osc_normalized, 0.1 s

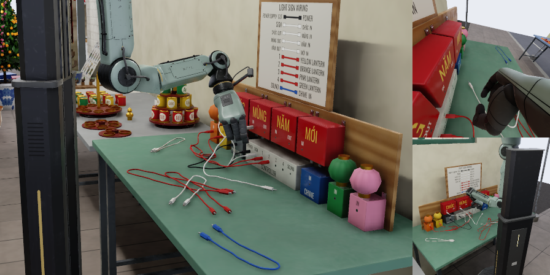R 462 112 127, 33 15 -93, 0 -99 -16, 9, tips 22 37 129, 24 76 131, 8 52 89, -13 49 80. Base. Camera 313 -1598 546, 1 97 -23, 100 -1 2

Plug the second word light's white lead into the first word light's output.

[0.038, -0.095, -0.070, -0.004, -0.027, -0.103, 0.85, 0.000, 0.000, 0.000, 0.000, 0.000, 0.000, 0.000, 0.000, 0.000, 0.000, 0.000, 0.000, 0.000, 0.000, 0.000]
